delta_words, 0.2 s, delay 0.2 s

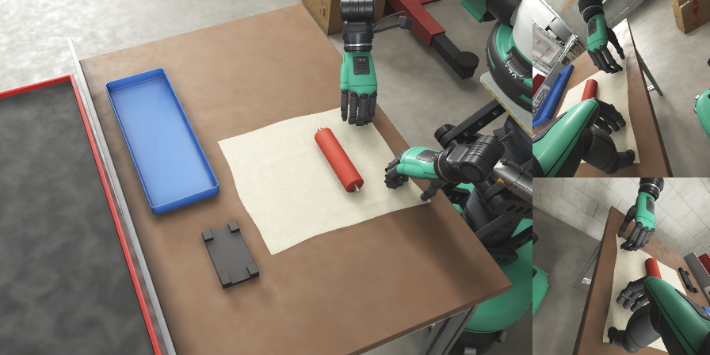R 213 933 910, 0 100 -1, 6 -1 -100, 40, tips 15 19 124, 21 74 125, 4 74 125, -12 75 122, -28 77 109. L 298 933 699, -1 100 0, 65 1 -76, 40, tips 15 -20 124, 21 -74 125, 4 -74 125, -12 -75 122, -27 -77 109. Base. Camera 948, 0 79 61, 100 0 0

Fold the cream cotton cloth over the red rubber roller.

R down 4 near 6 tipaway 0 close 18t500503500i500495500m500494500r500493500l500493500 L left 5 down 4 away 5 tipaway 0 close 20t500496500i500505500m500507500r500507500l500507500 B500500500
